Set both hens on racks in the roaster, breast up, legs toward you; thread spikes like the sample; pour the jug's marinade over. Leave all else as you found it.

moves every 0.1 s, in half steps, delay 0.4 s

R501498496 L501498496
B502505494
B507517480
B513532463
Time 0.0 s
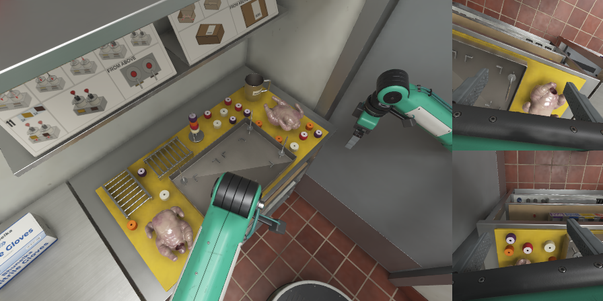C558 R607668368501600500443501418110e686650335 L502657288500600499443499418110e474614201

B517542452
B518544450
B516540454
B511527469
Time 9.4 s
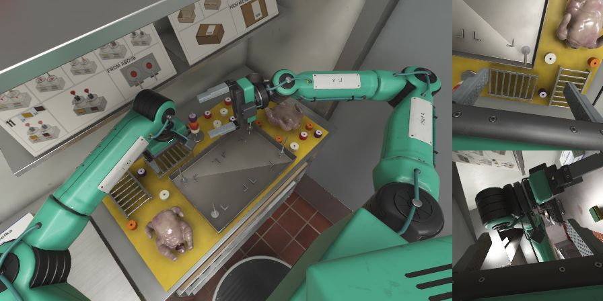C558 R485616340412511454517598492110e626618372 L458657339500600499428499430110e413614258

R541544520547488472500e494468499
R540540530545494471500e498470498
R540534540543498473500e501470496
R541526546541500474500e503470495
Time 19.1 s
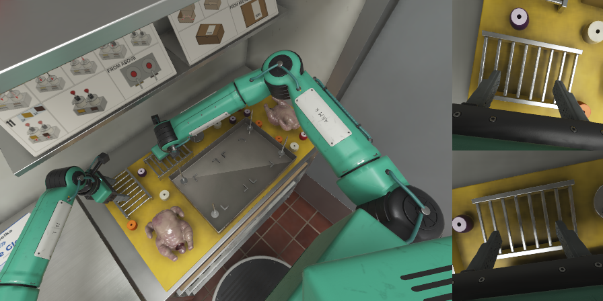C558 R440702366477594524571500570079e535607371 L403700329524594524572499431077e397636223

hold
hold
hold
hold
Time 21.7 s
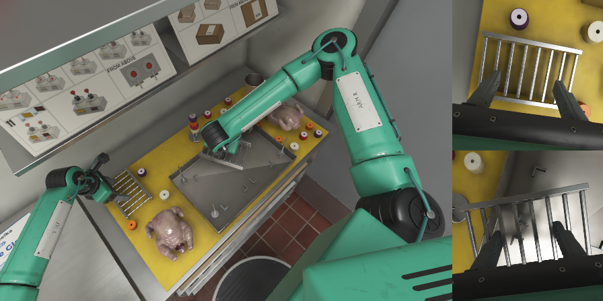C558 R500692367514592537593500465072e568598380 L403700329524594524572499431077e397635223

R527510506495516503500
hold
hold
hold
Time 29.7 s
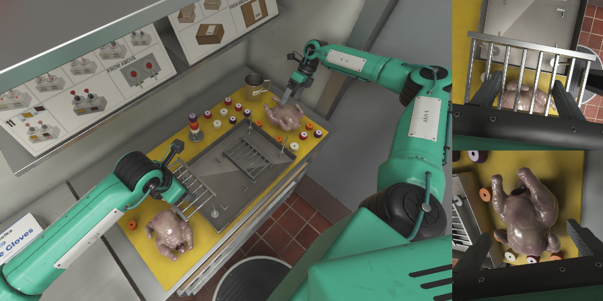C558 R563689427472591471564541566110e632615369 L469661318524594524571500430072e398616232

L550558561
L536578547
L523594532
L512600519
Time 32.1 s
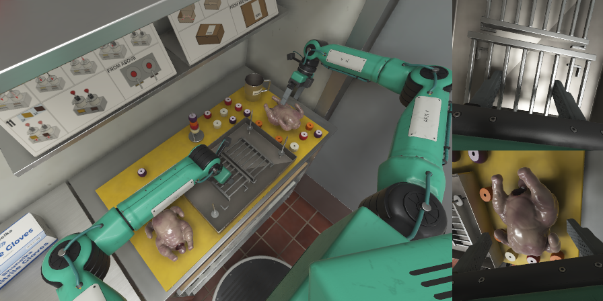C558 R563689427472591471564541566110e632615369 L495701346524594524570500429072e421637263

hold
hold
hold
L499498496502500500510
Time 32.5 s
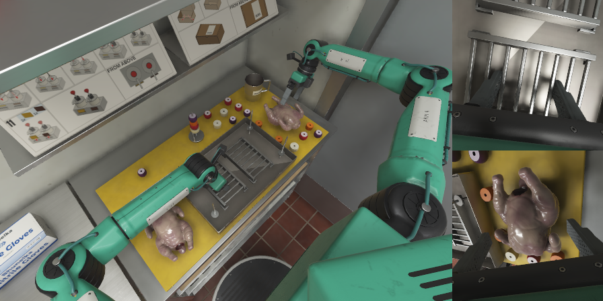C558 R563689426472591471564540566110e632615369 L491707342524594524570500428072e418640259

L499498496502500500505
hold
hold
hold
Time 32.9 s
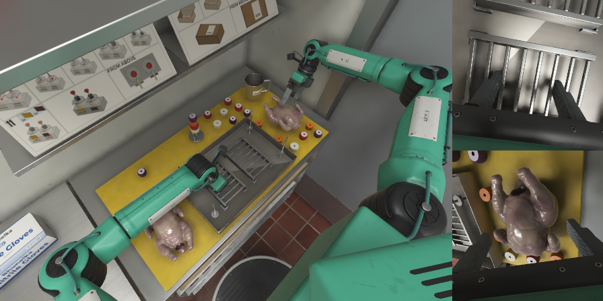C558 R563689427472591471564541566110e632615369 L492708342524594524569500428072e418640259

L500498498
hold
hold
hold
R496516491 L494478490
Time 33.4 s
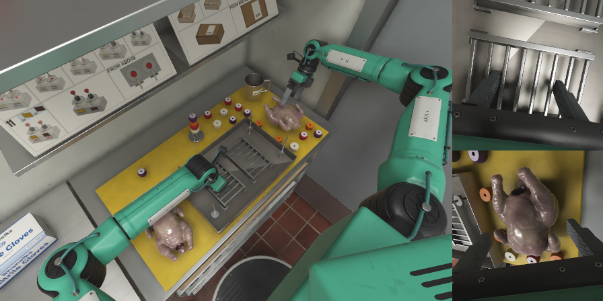C558 R563689427472591471564541566110e632615369 L492708342524594524570501428077e418640259

R493534486e488504508 L489454483498498500500
R491540484e485502511 L489428467496490499500
R489536483 L493412449492480498504
R489534483 L495410431488472497500
R491532486500500500500 L496416419486464497511e470452471
R491528488 L492434408483456494500e466460459
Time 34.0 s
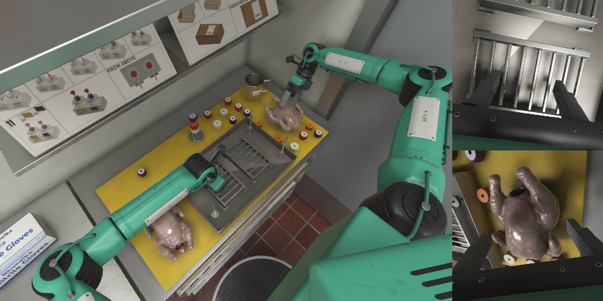C558 R563693425472591471564541566110e632615369 L491704340524594524570500429077e416638258

R490524490 L484448398481448492514e464468449
R492516490 L472468391480442487500
R497504493500500500460 L459490392479438485503
L442506403480436481500
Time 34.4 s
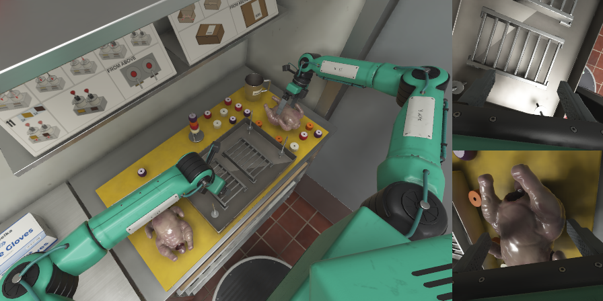C558 R560701423472591471564541566110e630616370 L489686328521595522583495444092e410627252

L426518418482438480500
L412526435485440478500
L405528450488442479500e478516372
L400528463492446480500
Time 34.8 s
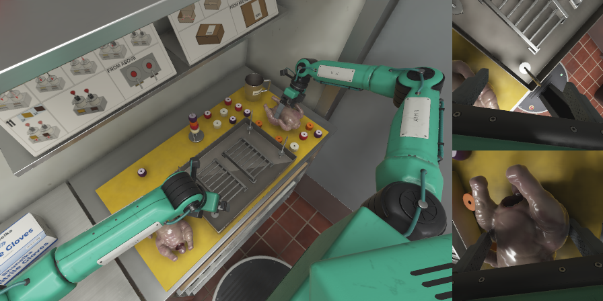C558 R559705422472591471564541566104e629618371 L483678306521596517597482483110e401624237

L404526472496452483500
L420524480497464485500
L443518487498476489500
L471510491499488496500
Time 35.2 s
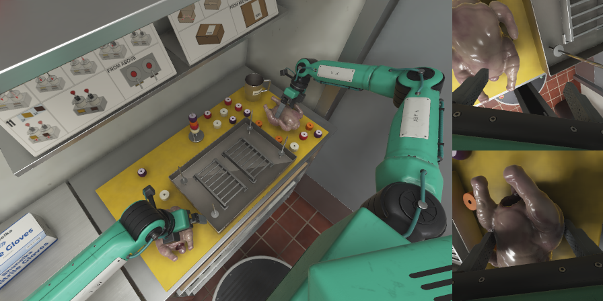C558 R559705421472591470563541565097e629618371 L465683292528594517590468529110e393629209

L491504496500496500500
hold
hold
L501498496
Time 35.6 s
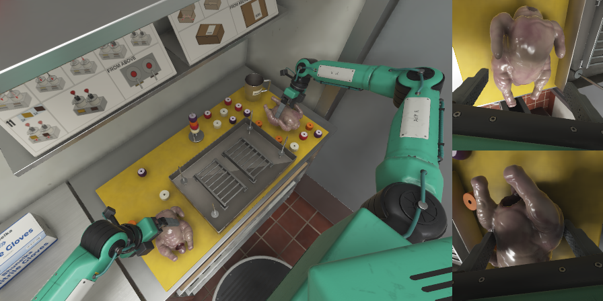C558 R559705421472591470564541565097e629618371 L448688288533591523574459553110e393631190

hold
hold
R501496496
hold
hold
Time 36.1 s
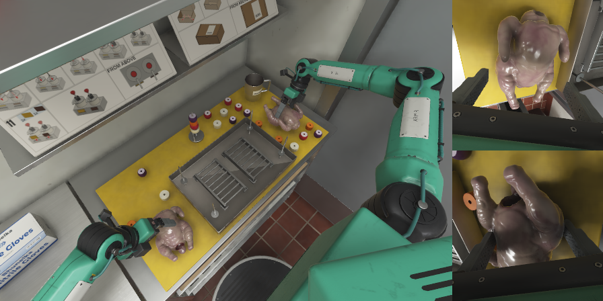C558 R559705421472591470563541565097e629618371 L447689288533591524573459555110e393631189

R501478496
R501460496
R497446497
R499446496
R501462496
hold
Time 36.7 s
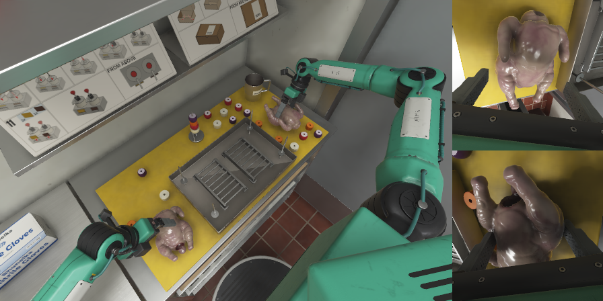C558 R559704421472591471564541566097e629617370 L447689288533591524573460555110e393631189

hold
hold
R492482488500488502500
R487470476500474502500
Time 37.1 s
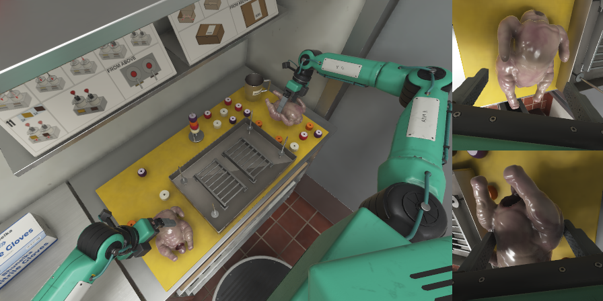C558 R559696421472591471564540566097e632616369 L447689288533591524573459555110e393631189

R480454463500458500500
R476444453500444500500e475482511
R472438451498438502500
R472436451498438502500
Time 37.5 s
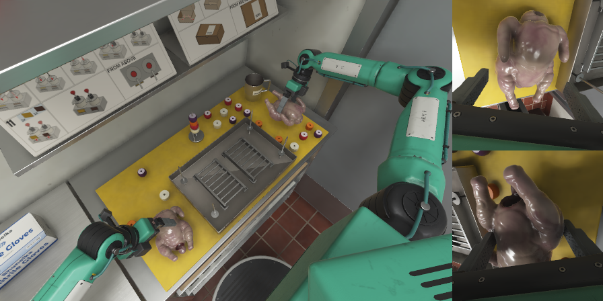C558 R558694420473591469559541569097e632616369 L447689288533591524573460555110e393631189

R474438451500438500500
R474436451500436500500
R472436451498436500500
R472438453498438500500e464478514
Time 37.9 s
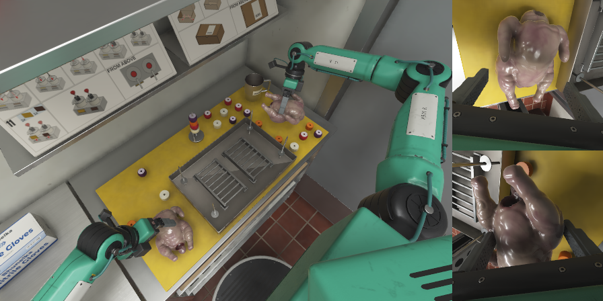C558 R553684411487591461527541587097e629613371 L447689288533591524573459555110e393631189

R472442453500436500500e462474514
R473448455500438500500e460474513
R473454455498438500500
R473458455498438500500
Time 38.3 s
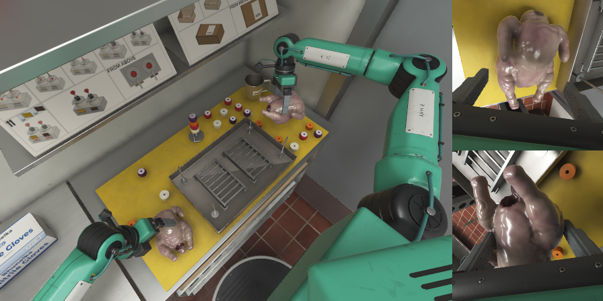C558 R548672402506591460484541590097e623610373 L447689288533591524573460555110e393631189

R473468457500438500500
R471474456500436500500
R471480458500438500500
R471484458500438498500e453478510
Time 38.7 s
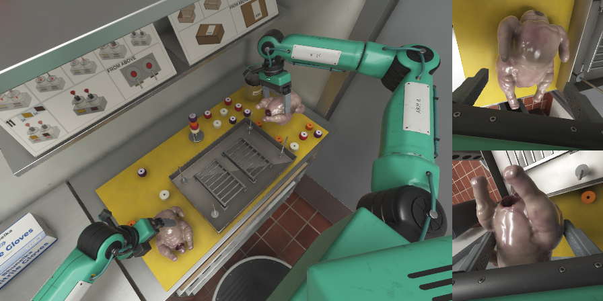C558 R542662393524591467445541573097e617605376 L447689288533591524573459555110e393631189

R469492458500440498500e455464506
R468496460500438500500e452466505
R468500460500438500500e454480506
R468506460500438500500e455490506
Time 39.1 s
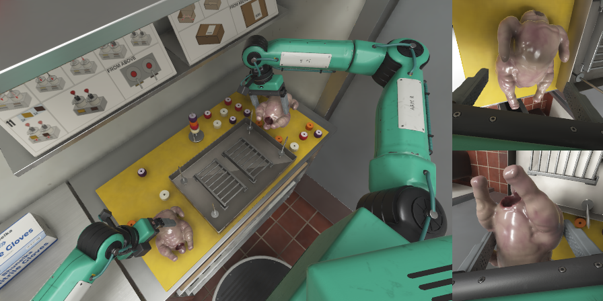C558 R536658385536592482417540540097e609602378 L447689288533591524573459555110e393631189

R468518460500440498500e453500508
R466530459502438498500e451502507
R466552461502440500500e451510507
R470572462500446500500e451520507
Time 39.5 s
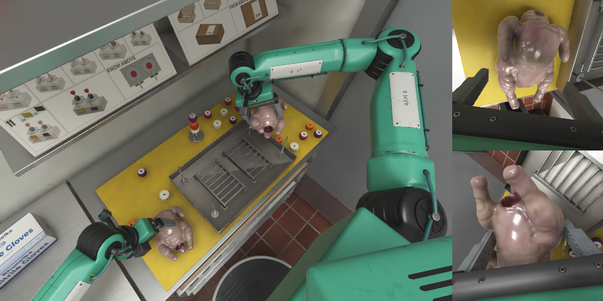C558 R529659376540592500408540498097e601596379 L447689288533591524573459555110e393631189

R476588470500458498500e453534510
R484592480500470498500e459538509
R489576485500480500500e466532505
R494552488502488500500e479524503
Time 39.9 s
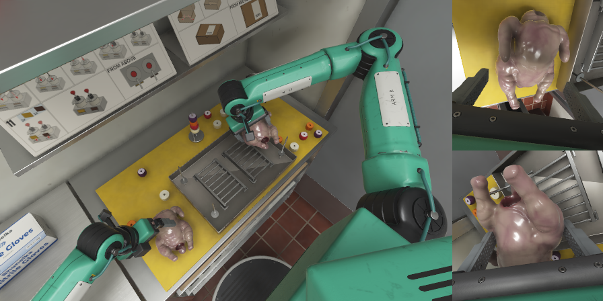C558 R521669369536591519419540458097e591597380 L447689288533591524573459555110e393631189

R497524493502494500500e485514501
Re492502500
hold
hold
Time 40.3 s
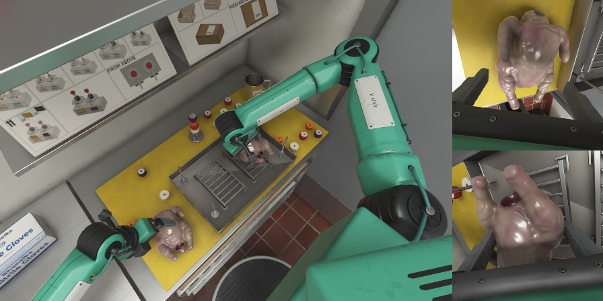C558 R518687365531591525430540441097e583604382 L447689288533591524573459555110e393631189

hold
R502494498502500500500
R502504500
R505522503502498498500
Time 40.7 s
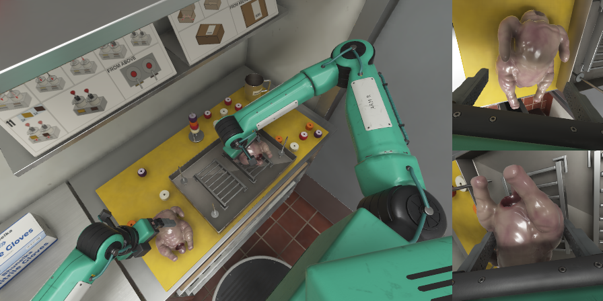C558 R517689364531591526431540440097e582606382 L447689288533591524573459555110e393631189

R505534503502498498500
R503534503
R502528500502500500513
R502514498
hold
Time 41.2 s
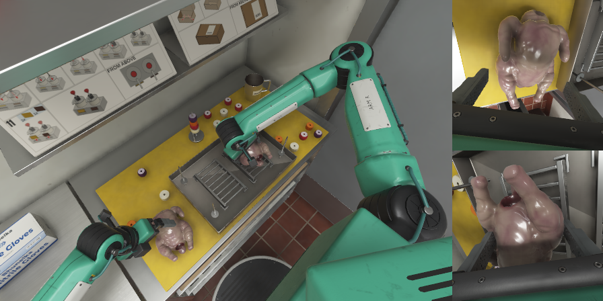C558 R518693365531591527432541440097e582607382 L447689288533591524573459555110e393631189

hold
hold
hold
hold
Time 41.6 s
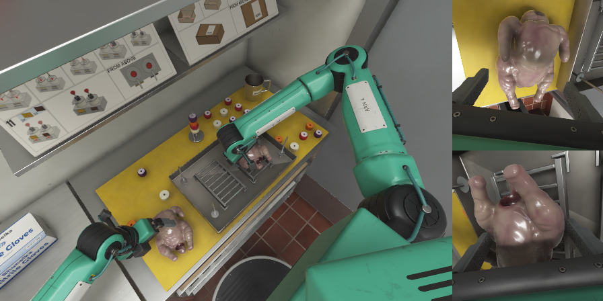C558 R518698365530591528432541440110e581610383 L447689288533591524573459555110e393631189

R494480492 L506518501
R487458487 L511538507
R484434482500502500500 L512546509
R489422485498506500500 L514540509
R516422504496518501500e530464496 L515536507502500500500e504516519
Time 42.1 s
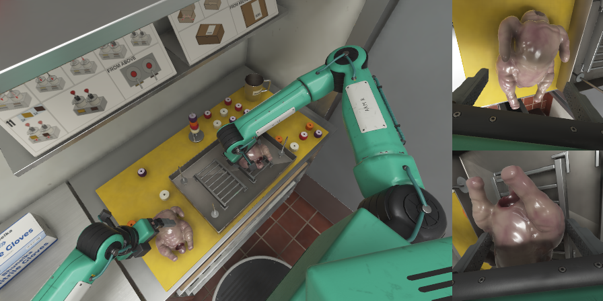C558 R518698365531591528432541440110e580610383 L447689288533591524573459555110e393631189

R547428527491532502497e569470495 L515534507e502512517
R572448545489546502500 L515530507
R584466554487554503486 L515526507
R585486558487560505500 L509516506
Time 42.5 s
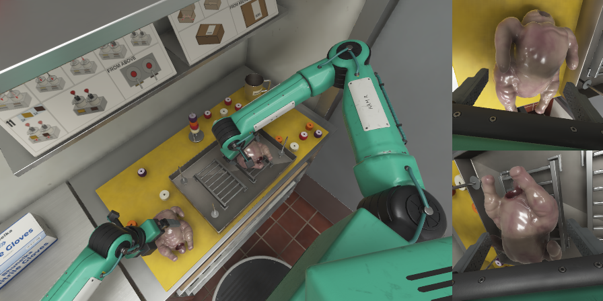C558 R515686363531591527430541441110e579605382 L449698290533591524573459555110e393636193

R580498563488564508485 L504506501500500500460
R571514565488568508500
R563522568488572509485e571518477
R546528570489574514500
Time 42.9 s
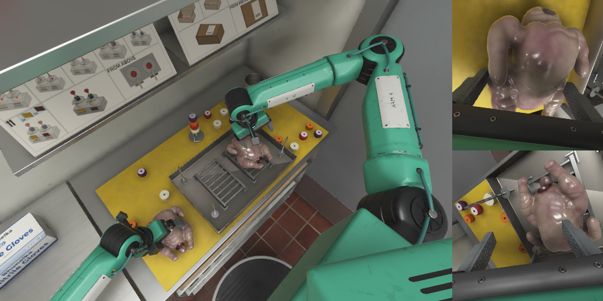C558 R528675371535593510415536462093e599602380 L452705291533591524573459555110e394639195

R525530569492576517492
R499534567494576517500
R476534568496578518500
R450534567498578518500
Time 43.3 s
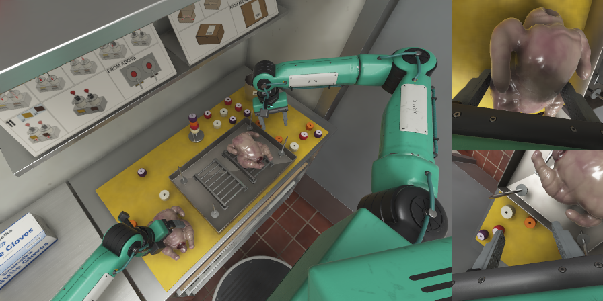C558 R543677385527595484404529506063e618607375 L452706292533591524573459554099e394639196

R429532562502576519500e468510515
R411532560504572517500e455506518
R401530555506566518500e448510521
R399530549507560516500e442512520 L500500498
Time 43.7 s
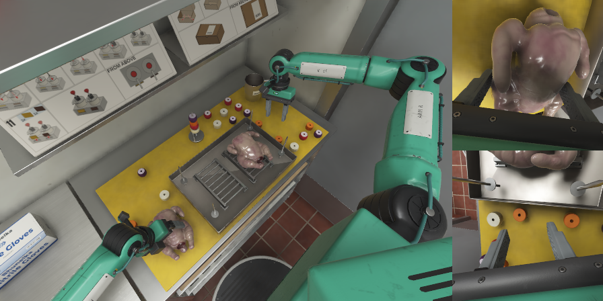C558 R544685401501595470420519557055e624611373 L452706292533591524573459555097e394640196

R395526546509558514500
R397524540510554510500
R399520537510550510500
R418516528510538509500
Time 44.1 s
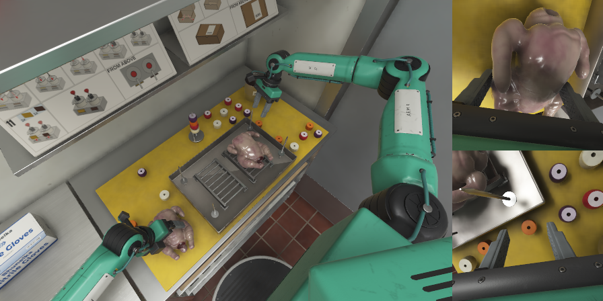C558 R528692414474594477459511591055e616613376 L452706292533591524573459554096e394639196

R443512518509526506500
R470504505505514503500
hold
hold
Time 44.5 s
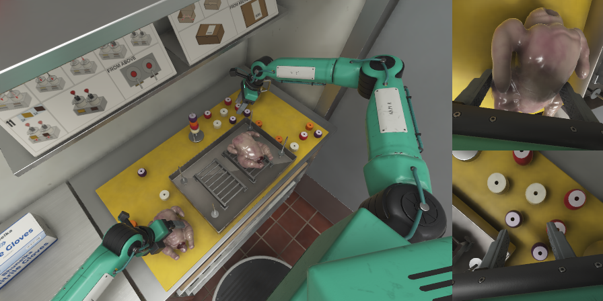C558 R506698425461592496498504600055e603616380 L452706292533591524573459554096e394639196

R498496498
hold
L500496498
L500482498
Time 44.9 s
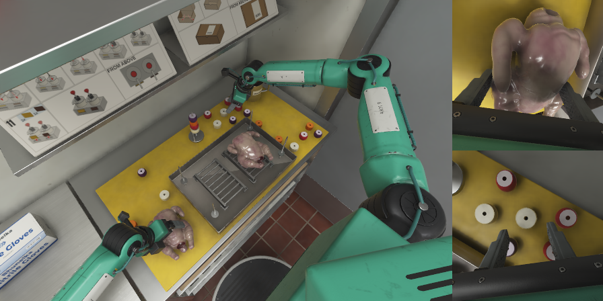C558 R499700427458591504511500599055e598616381 L452706292533591525573459554096e394639196

L502462498
L502448498
L501448496
L500466498
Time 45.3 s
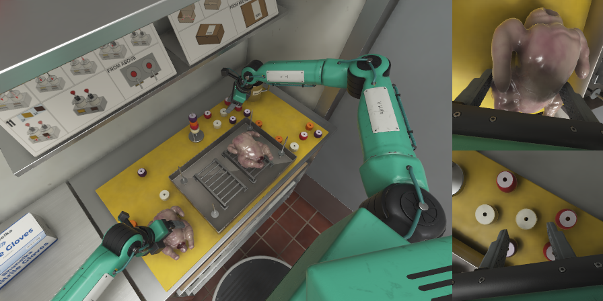C558 R498700427458591504511500599055e598616381 L452706292533591524573459554096e394639196

hold
hold
hold
hold
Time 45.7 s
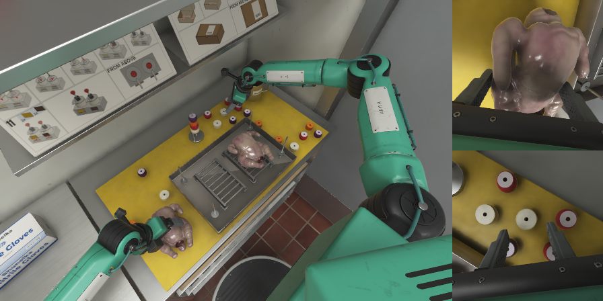C558 R498700427458591504511500599055e598616381 L453697292533592524573460555096e393636196

L501494496
L502484498
L505466503
L512442511
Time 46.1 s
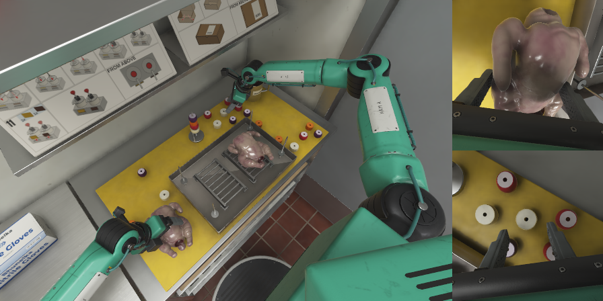C558 R498700427458591504511500599055e598616381 L452696292533591524573460555096e393636196

L520416519e495464532
L524402528502498500500e495456542
L529400533e498458553
L536404539502498498500e502460562
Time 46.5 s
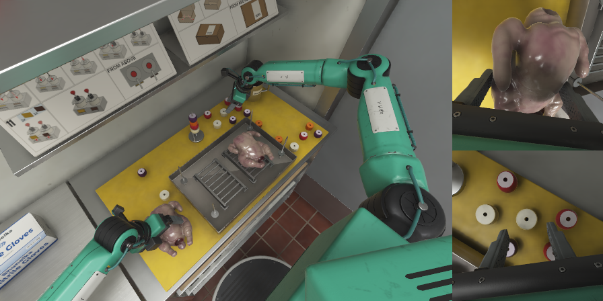C558 R498700427458591504511500599055e598616381 L453692293533592524573460555096e393634197

L541410546502498498500e506460571
L547424556502496498500e512468581
L555436566e519470595
Re494502501 L560458571502496498500e527478598
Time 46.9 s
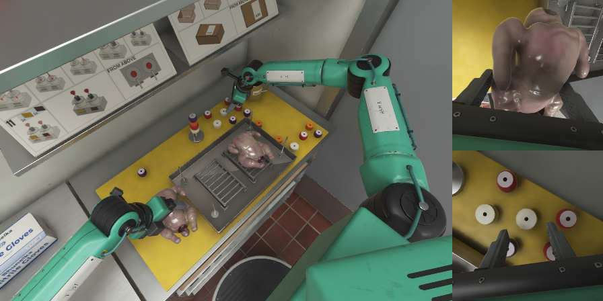C558 R498700427458591504511500599055e598616381 L459673299532592524573460556096e392626205

L565482576e536490603
L563504576502496498500
L556538568502496500500
L548560558502496500500
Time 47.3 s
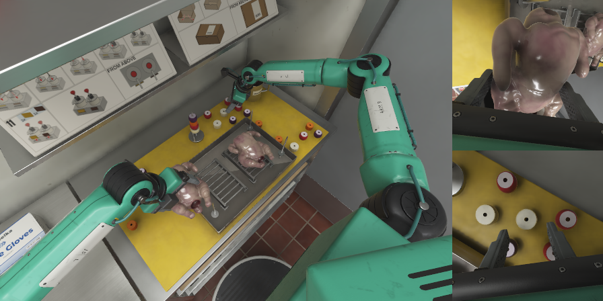C558 R498700427458591504511500599055e597616381 L469659313532591525571459557096e395618222

L542576551
L532586538502498498500
L526590531
L518582520
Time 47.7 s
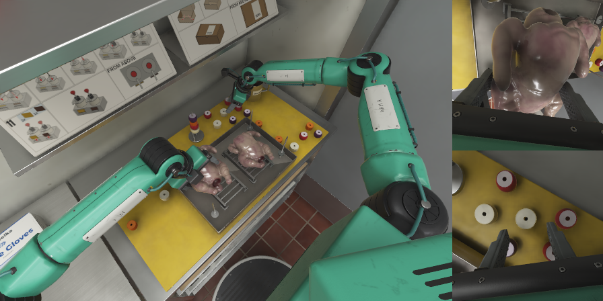C558 R498700427458591504511500599055e597614381 L482663329531591526570459559096e403618242

L511564513502498500500
L505538505
L502512498
hold
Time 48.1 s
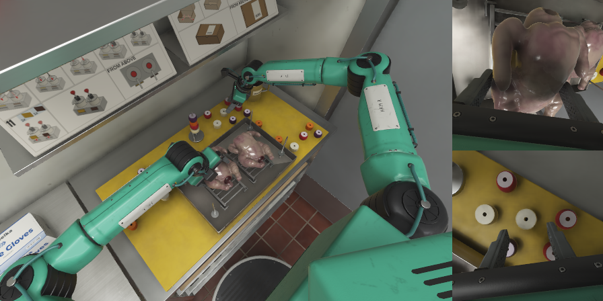C558 R498700427458591504511500599055e597614381 L490682338531591527569459560096e410628252

L499494496
hold
L501504496
L504522493
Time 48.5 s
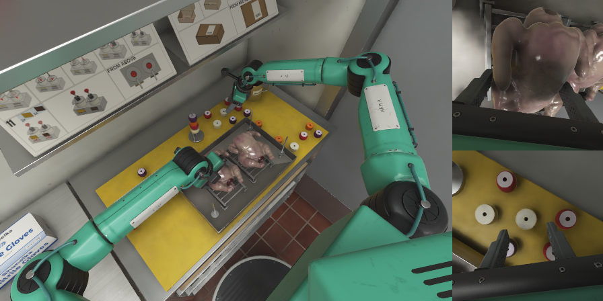C558 R498700427458591504511500599055e597614381 L491689339531591527568459560096e413634254

L504534491502498498500
L502536492
L501528496500498500514
L501512496
hold
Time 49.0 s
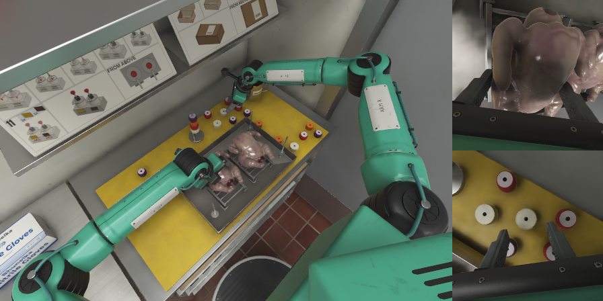C558 R498700427458591504511500599055e597614381 L491692339531591527568459560096e413635254

hold
hold
L498500498
hold
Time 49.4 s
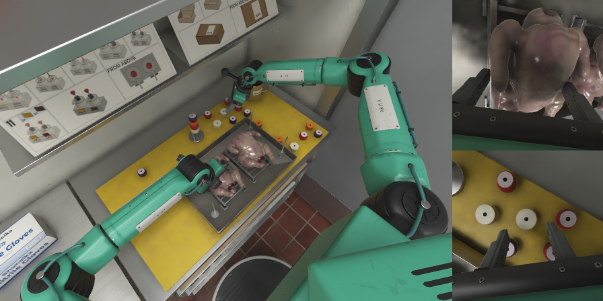C558 R498700427458591504511500599055e597614381 L492698339531591528567459561110e414639254

hold
hold
R493510496 L494478490
R485526494 L488458483
